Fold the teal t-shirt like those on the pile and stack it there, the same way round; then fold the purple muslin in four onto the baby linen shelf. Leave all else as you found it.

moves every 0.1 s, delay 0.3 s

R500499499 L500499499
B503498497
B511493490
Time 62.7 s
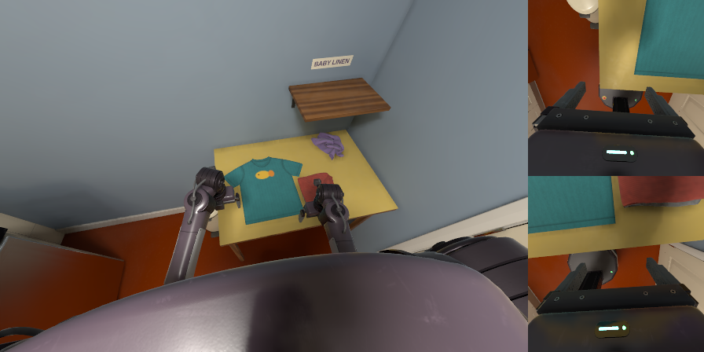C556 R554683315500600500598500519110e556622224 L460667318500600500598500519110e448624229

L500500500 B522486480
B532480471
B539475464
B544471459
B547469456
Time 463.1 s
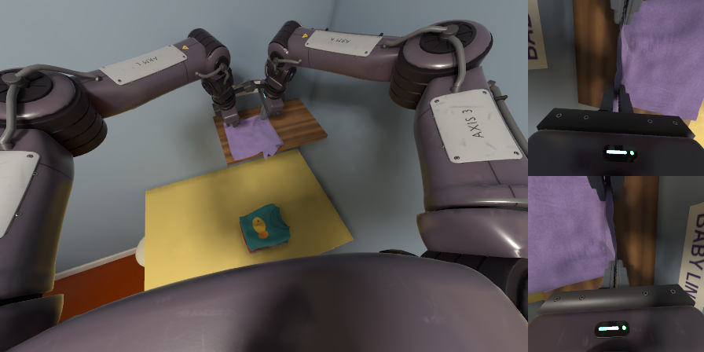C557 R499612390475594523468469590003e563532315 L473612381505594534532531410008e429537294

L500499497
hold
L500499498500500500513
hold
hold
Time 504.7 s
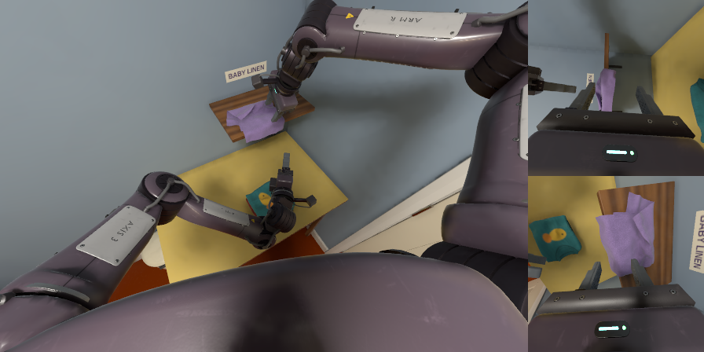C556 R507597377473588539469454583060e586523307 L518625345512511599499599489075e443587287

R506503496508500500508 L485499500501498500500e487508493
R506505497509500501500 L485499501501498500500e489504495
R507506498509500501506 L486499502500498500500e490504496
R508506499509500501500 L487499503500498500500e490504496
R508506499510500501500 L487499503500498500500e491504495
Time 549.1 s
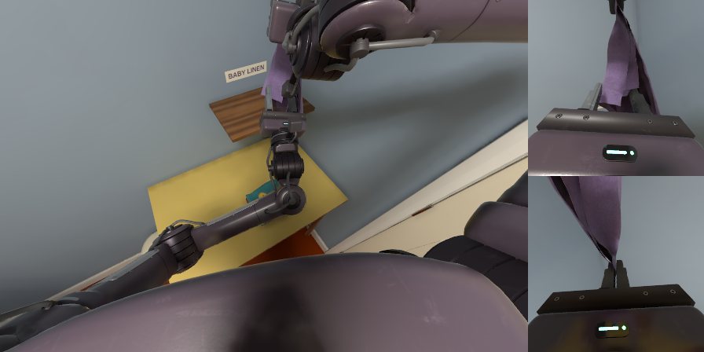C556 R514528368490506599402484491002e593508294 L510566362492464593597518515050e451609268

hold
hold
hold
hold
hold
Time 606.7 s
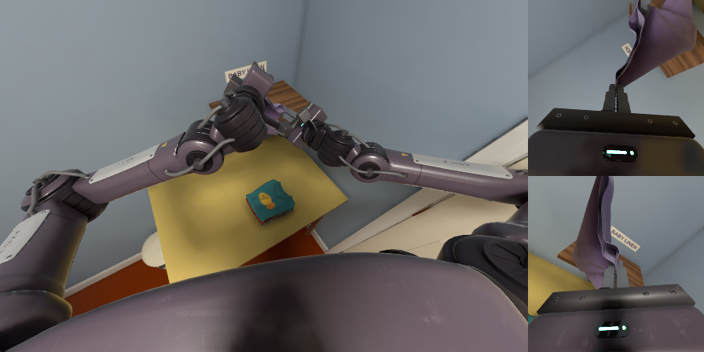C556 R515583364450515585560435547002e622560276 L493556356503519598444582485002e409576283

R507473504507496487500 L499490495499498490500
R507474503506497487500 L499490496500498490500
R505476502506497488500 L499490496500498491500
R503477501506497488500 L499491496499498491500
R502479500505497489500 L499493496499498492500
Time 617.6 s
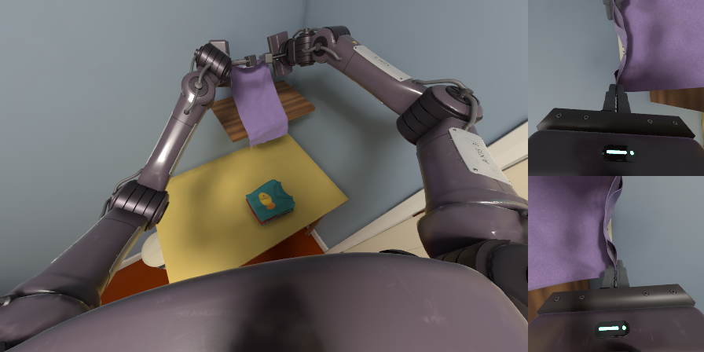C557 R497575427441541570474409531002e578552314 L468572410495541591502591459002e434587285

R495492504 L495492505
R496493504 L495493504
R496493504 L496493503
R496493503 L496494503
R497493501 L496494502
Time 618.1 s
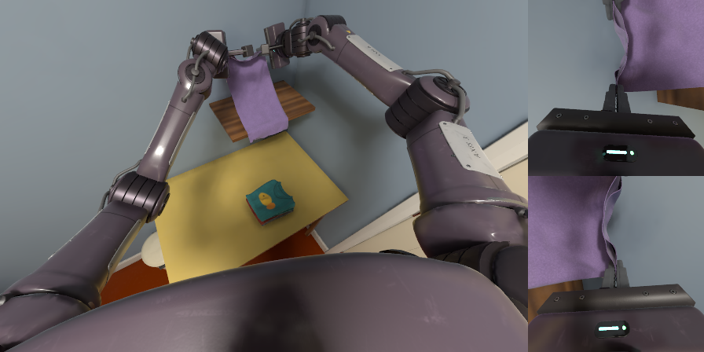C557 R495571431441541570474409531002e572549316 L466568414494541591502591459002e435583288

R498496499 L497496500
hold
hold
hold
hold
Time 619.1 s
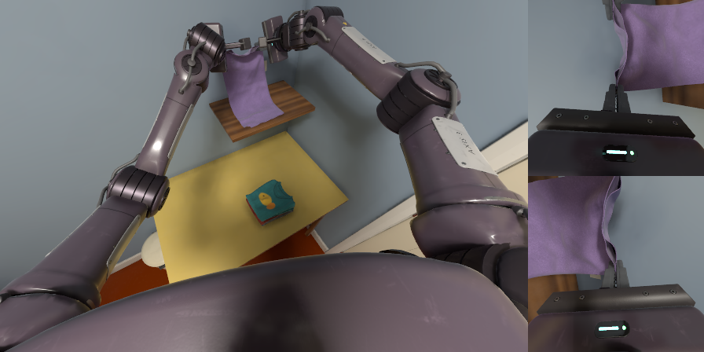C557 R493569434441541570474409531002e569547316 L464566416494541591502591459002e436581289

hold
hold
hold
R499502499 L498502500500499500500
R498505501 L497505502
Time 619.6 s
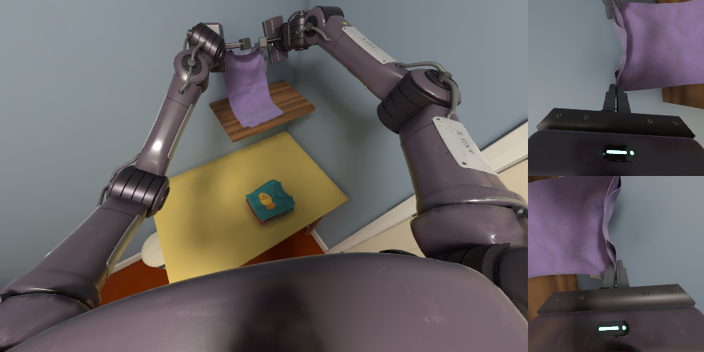C557 R494569434441541570474409531002e569547316 L464566416494541591502591459002e436581289

R498507502 L497507503501498499500
R499507502 L497507503
R498507501 L498507502500499500500
R499507501 L498508502500499500500
R499507500500500499500 L499508502500498500500
R499507500 L498508501500498500500
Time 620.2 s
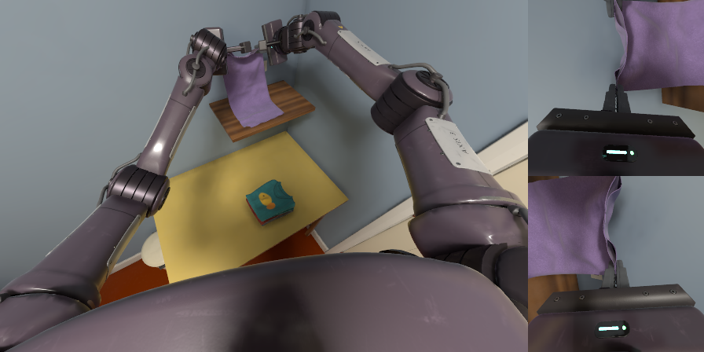C557 R493572436441541570474409531002e565549317 L464569418492540591504591460002e436581289

R500508500 L499508501500498500500
R500508499 L499508501500498500500
R500508499 L499508501500498500500
R501508499 L499508500500498500500
R501508498 L500508499500498500500
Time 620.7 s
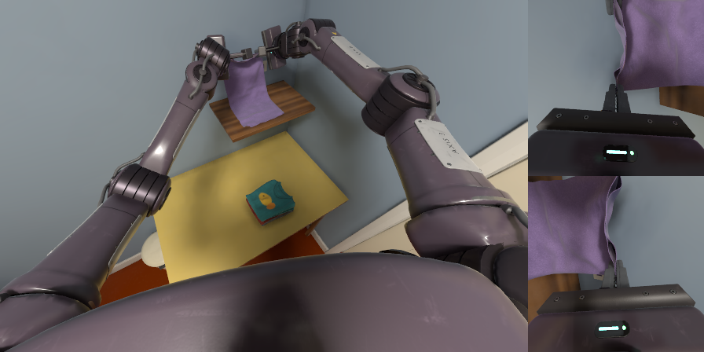C557 R493577438442541570473409531002e562550317 L463575421489541591505591460002e438580289

R501507497 L500508499500498500500
R501507496 L500508498500497500500
R502507495 L500507497500497500500
R503506494 L501506495500497500500
R504506492499500499500 L502507493500496499500
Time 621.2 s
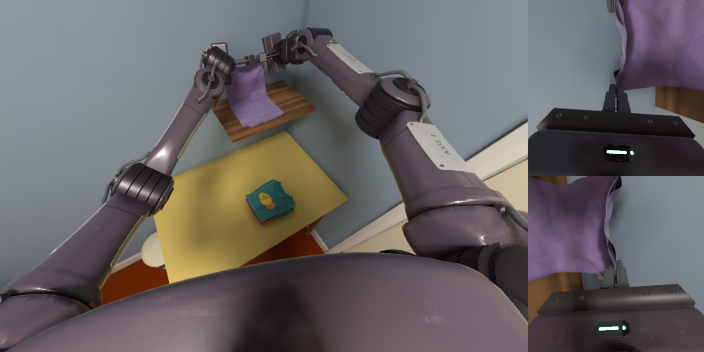C557 R494582439442541570473409531002e560552317 L464580422485541590507591460002e439580290

R505506490 L504506491499496499500
R505505489 L505506490499496500500
R506505489 L505506489499496500500
R507505487 L505506488500496500500
R507505487499500499500 L505506487500496500500
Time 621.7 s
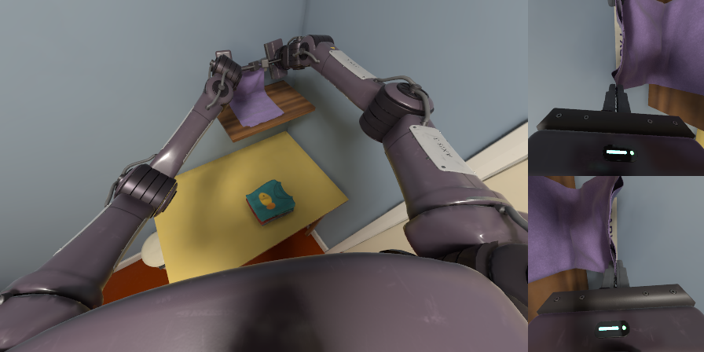C557 R496586437442542570473409532002e566554316 L465584419480542589510591460002e440581289

R506505487e508499499 L505506486499496500500
R506506487 L505505486499496500500
R507505487 L505506487499496499500
R507506487499499499500 L505506487499497499500
R506507488 L505507488499497500500
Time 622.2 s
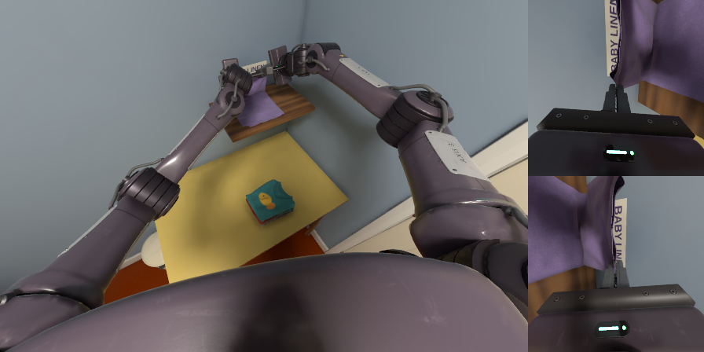C557 R500589432442543569472410533002e575556314 L469588414473543586513590459002e440583288

R505507489 L504508489500496500500
R505507490 L505508489500497500500
R505508489499500499500 L504509489499497500500
R506508489 L504509489499497499500
R506508489 L504509489499498499500
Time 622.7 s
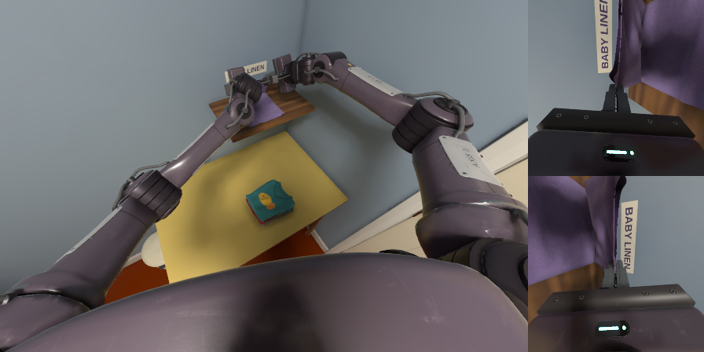C557 R503593427442544569471410533002e581558312 L472592409468544584516590459002e441584288

R506508490499500500500 L504508490499498500500
R505508490499500499500 L503508490499497500500
R504507490 L503509490499497500500
R504508491 L503509490500497499500
R505508491499500500500 L503508491500498499500
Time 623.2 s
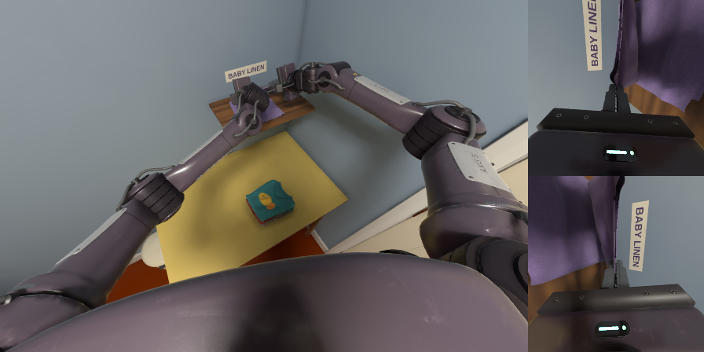C557 R507599422443546568470411535002e588561309 L475598403464546582519589458002e442585287

R504507491499500499500 L502507491499498500500
R504506492 L502507491499498500500
R504506493 L502507492
R503506493 L502507492499498500500
R503506494 L502507492
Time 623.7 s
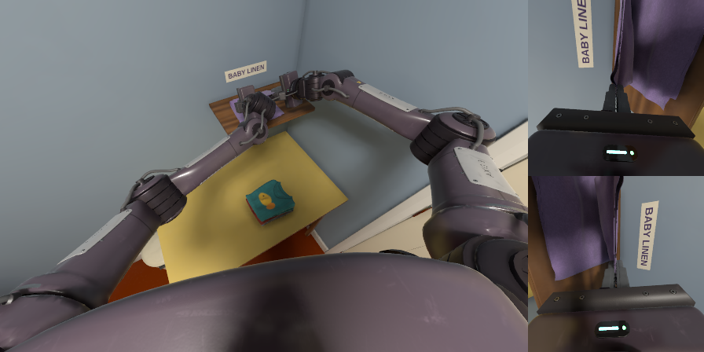C557 R510603418443547567469412536002e592562307 L478603399461547579521588458002e443586287

R503505494499500499500 L502506493
R502504494 L501506493500499499500
R502504494 L500505493500498499500
R502504495 L501504493
R502503496 L501504494499499500500
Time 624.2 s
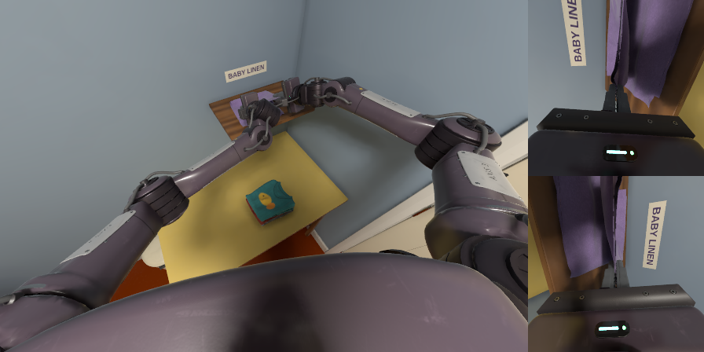C557 R511607415444548567469412537002e593563305 L480607396460548578522588458002e444587286

R501502497 L500502496
hold
R500499498
hold
hold
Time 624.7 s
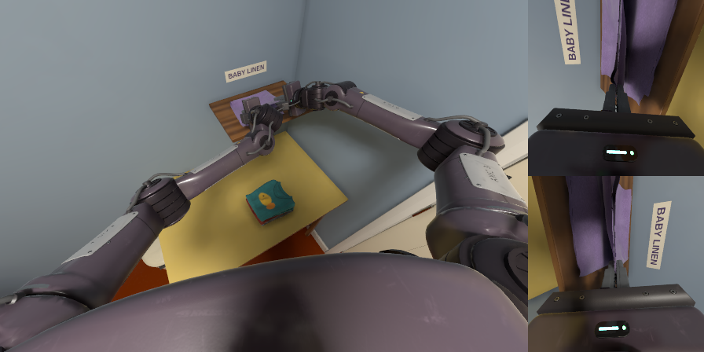C557 R512609414444548567469413537002e595564305 L481610394459549577523587457002e445588286

R500500497 L498500497
R501501496 L498502496501500501500
R501501496 L499503496
R501502495 L499503496
R502502495 L498503495
R502502495501501500500 L498504495
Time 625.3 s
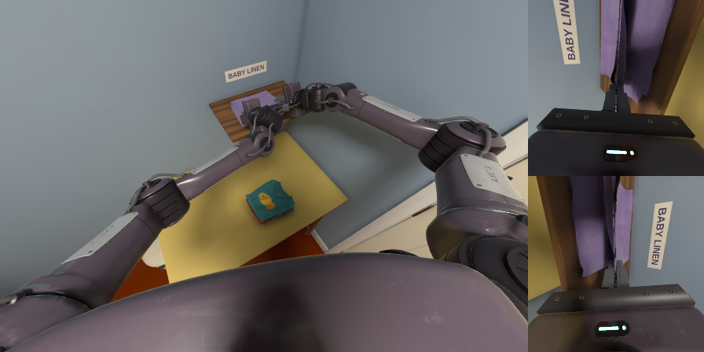C557 R513610413444549567468413537002e595564304 L481611394459548578523588458002e444588286

R502502495 L498504495501500500500
R502503495 L498504495
R502502496500500501500 L498503496
R501501497500500501510 L497503496500499501510
R500499498501500500509 L497501497500499501509
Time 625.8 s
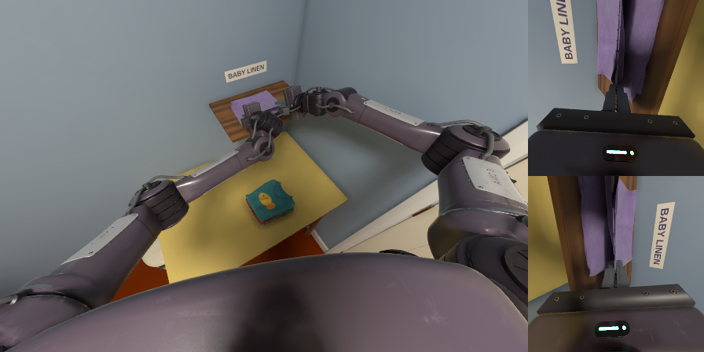C557 R513612411444548568469412536002e597565303 L481613392459547578522588459002e443589285

R500497499501500500519 L496498499500500500519
R498495499500500500500 L496495500500500500500
R496494500500500500514 L498494500500500500515
R496494500 L499494500
R497495499 L499495500
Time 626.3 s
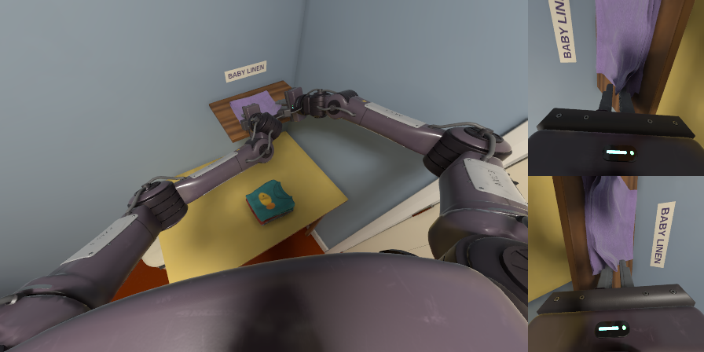C557 R514612410443547568470412536011e598566302 L480614392459547578522588459011e443589285

R498495499 L499496499
L498496499
R499498499
hold
L499499498
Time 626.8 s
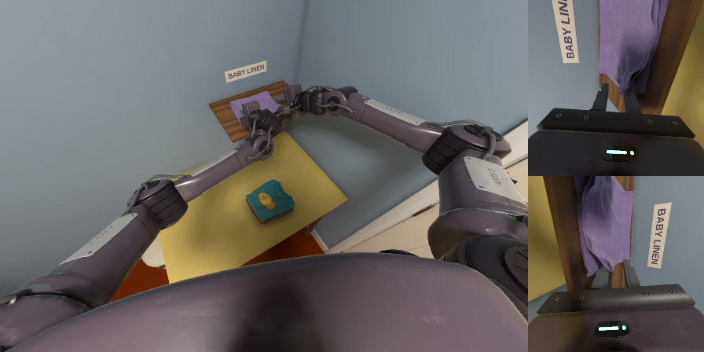C557 R513610411443547568470412536026e597565303 L480612393459547578522588459026e443589285

hold
hold
hold
hold
R499498499
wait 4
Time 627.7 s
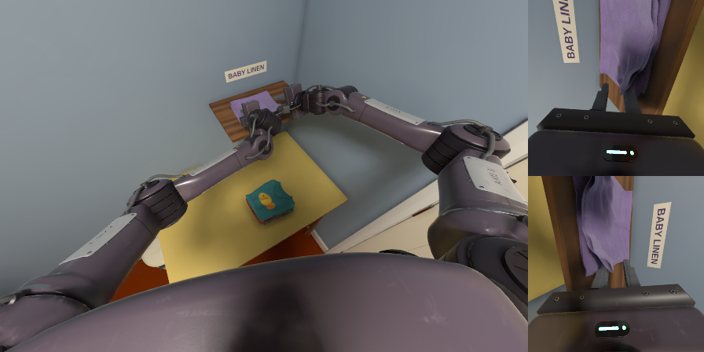C557 R513610411443547568470412536026e597565303 L480612393459547578522588459026e443589286

R501499499 L498498497
R502499499 L496498497
R503499500 L495499496
R503500500 L495499495
R504500501 L495499495
R505499501 L494499495
R505499500 L494499495
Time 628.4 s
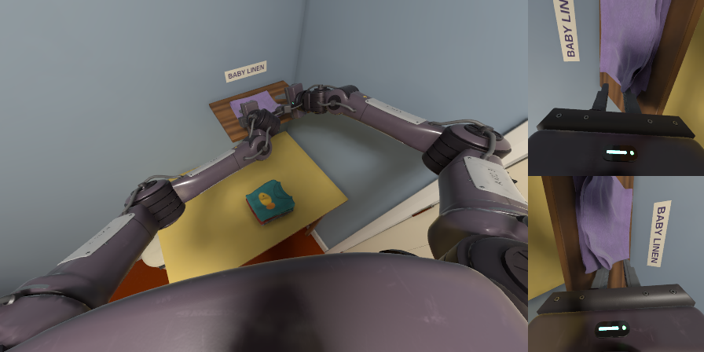C557 R514610412443547568470412536026e597565303 L479611392459547578522588459026e441589285

R506499500 L494499494
R506499501 L494499493
R507499501 L493499493
R507499500 L493499493
R507499500 L493499493
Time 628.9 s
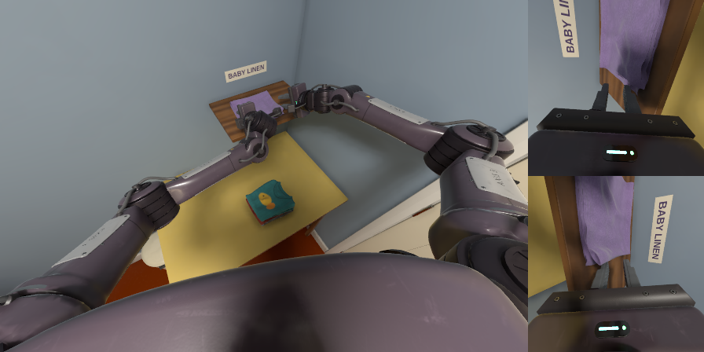C557 R518610414443547568470412536026e598565302 L476611390459547578522588459026e437590285

R507499499 L494498492
R507498499 L495498492
R507498498 L495498492
R506498498 L496498492
R505499498 L496498493
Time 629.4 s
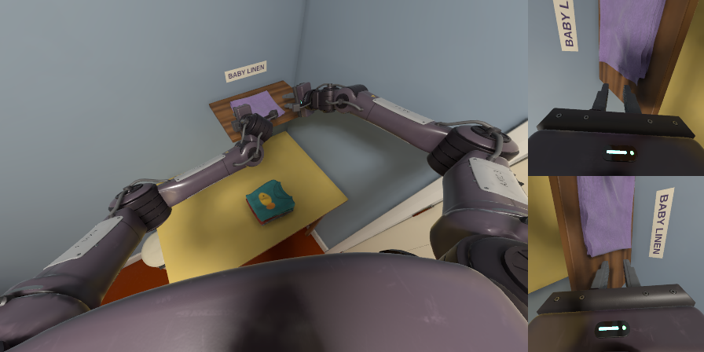C557 R523610414443547568470412536026e599565301 L473611387459547578522588459026e433590284

R505499498 L497498494
L498499495
R500499498
hold
hold
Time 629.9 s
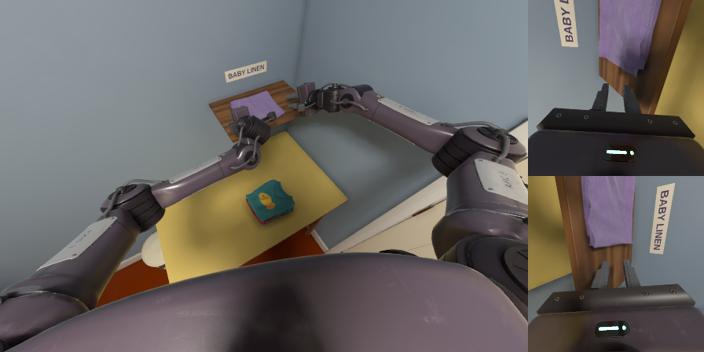C557 R526610414443547568470412536026e601564300 L472611384459547578522588459026e430590283

R500495497500500500503 L499495496500501500503
R501492495500500500507 L499492493501503500507
R502489494 L499490491501504500500
R502489493500500500512 L499490489500504500510
R503488492 L498489488500505500500
R503488492500500500506e504493498 L498488487500506500506
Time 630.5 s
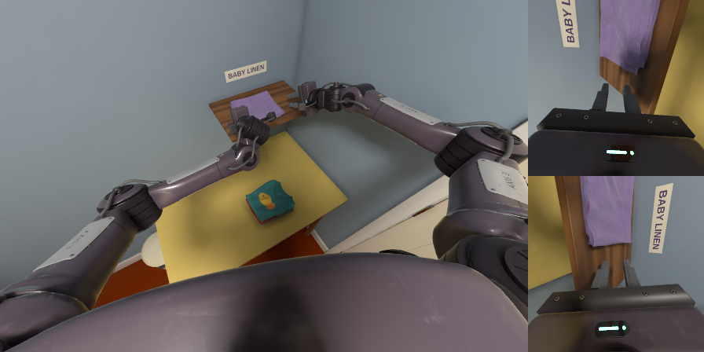C557 R526609414443547568470412536026e602564299 L472610383460547579521589459028e428589283

R503486491 L497487485500506500500
R504485490500500500505 L496486484500506500506
R504485489 L496485482500506500500
R504484488500500500511 L496484481500506500510
R504484487500499499500 L496484479500508500500
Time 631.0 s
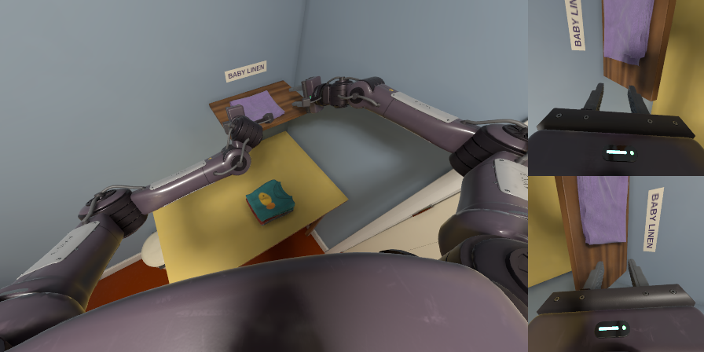C557 R529602410443547568470412536049e607560296 L471603376470547583516588456049e418590279

R504485486500499499510 L494484478500509500510
R505484485 L492484476500510500500
R505483483499499499510 L492484475501510500510
R504483482 L491484473501510500500
R504484482499499500509 L490483473500510500509
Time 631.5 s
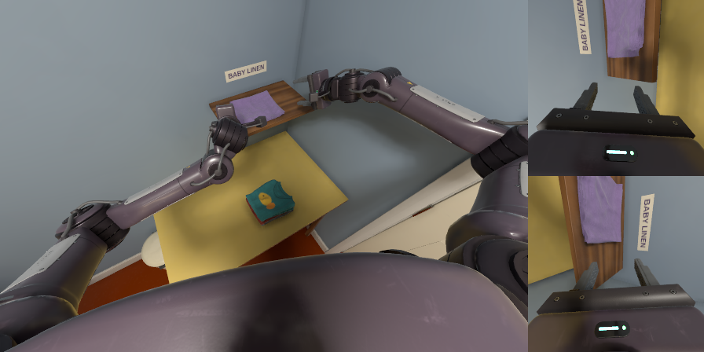C556 R532594404443548567469412536070e612557291 L469594366483547587509588454070e409597268

R504485482 L489484473500509500500
R503485482500499499508 L488485473500509500508
R503486482 L487486473500508500500
R503487482500499500507 L487487474501507500507
R502488483499499500500 L487487476501507500500
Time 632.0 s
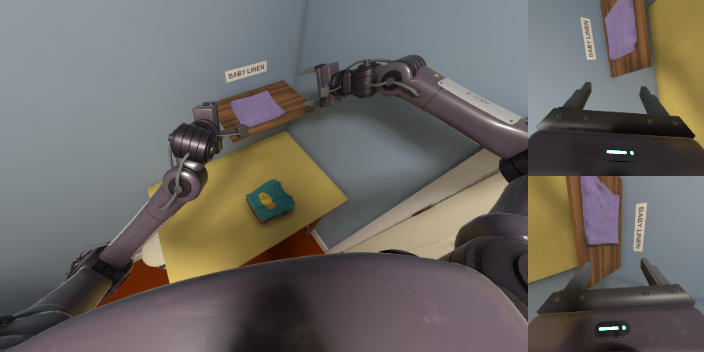C556 R535586396443549566468413537089e616554286 L465586353498547588501588453089e413610252

R502489485 L488489478500506500500e561509481
R501493491 L492494486e529501494
Le502499503
L497500500500500500500e491499508
Le490499509
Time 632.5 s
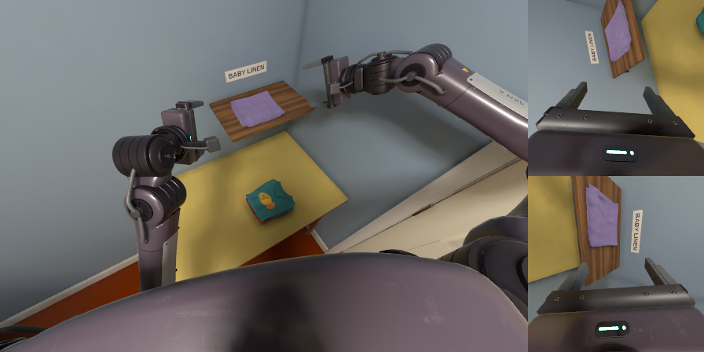C556 R536579387442550565467413537105e620552281 L458579339512546588494589454104e446623234

R499498496500500499505 L498498495500501500506
R502494490 L495494487500503500500
R503492488 L494492484500504500500e523499498
R501495492 L497495489e511499501
R498498497
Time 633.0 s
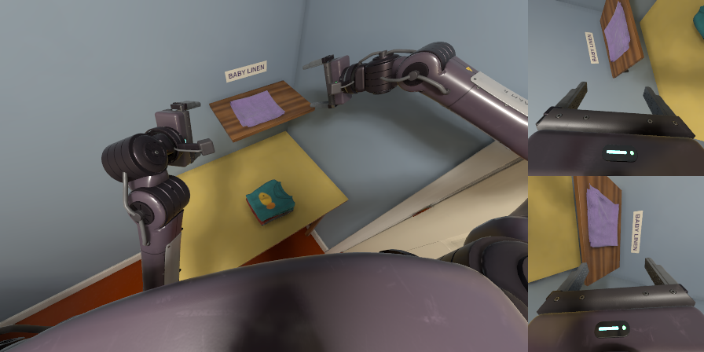C556 R536579386442550564466414538105e621551280 L457579338512547588493588454104e445623235

hold
hold
hold
hold
hold
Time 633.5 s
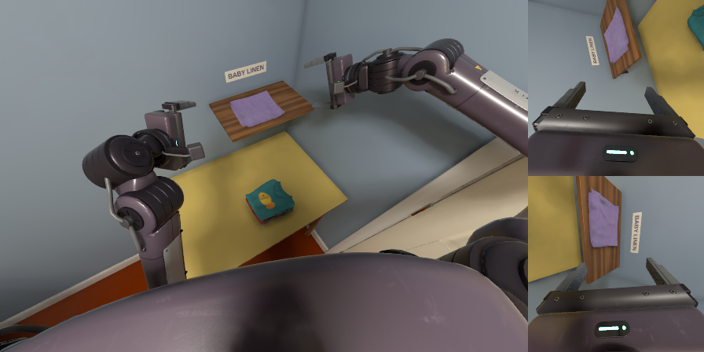C556 R537577384443550565466414537110e621551279 L456577335515547587492588454110e451623235

hold
hold
hold
hold
hold
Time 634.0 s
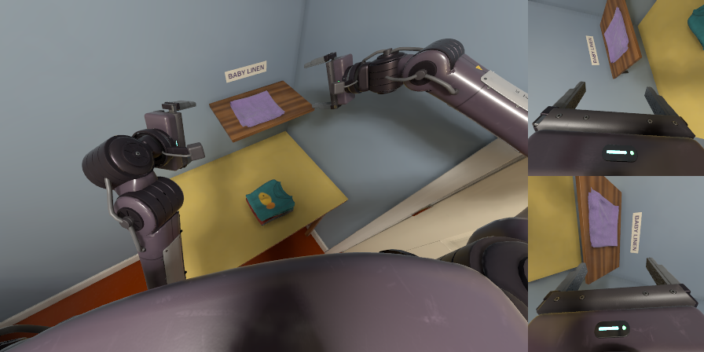C556 R537577384443550565466414537110e621551279 L456577335515547587492588454110e450623235

hold
hold
hold
hold
hold
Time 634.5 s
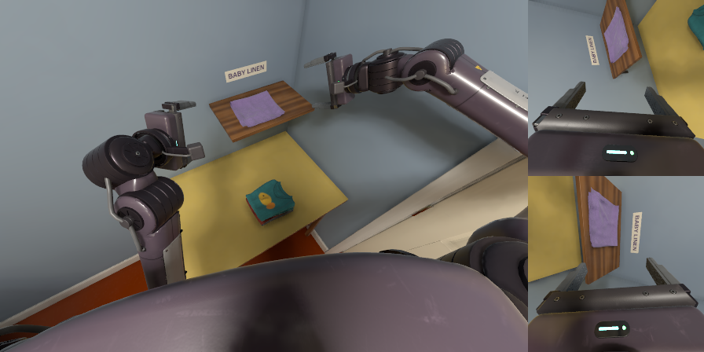C556 R537577384443550565466414537110e621551279 L456577335515547587492588454110e451623235

hold
hold
hold
hold
hold
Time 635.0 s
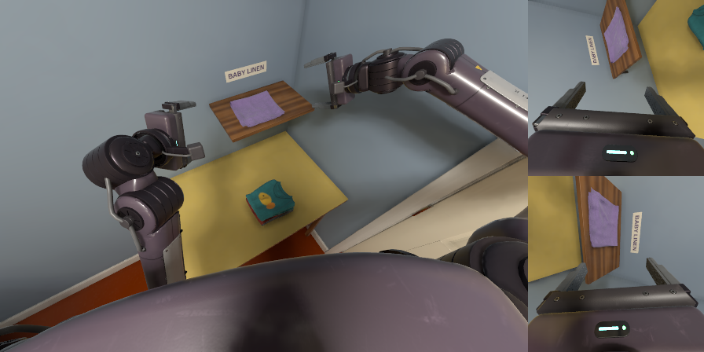C556 R537577384443550565466414537110e621551279 L456577335515547587492588454110e451623235

done
